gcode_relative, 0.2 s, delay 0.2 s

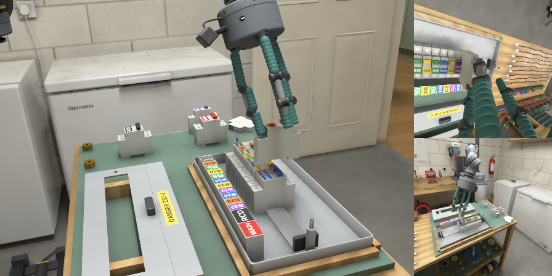R 699 -363 188, 14 -42 -90, 82 -46 34, 53. Base. Camera 438 -927 428, 22 89 -40, 97 -25 -5

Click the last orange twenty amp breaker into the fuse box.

G91 G1 X-1.4 Y-6.7 Z-29.1 A0.2 B0.1 C-0.1 S43.2
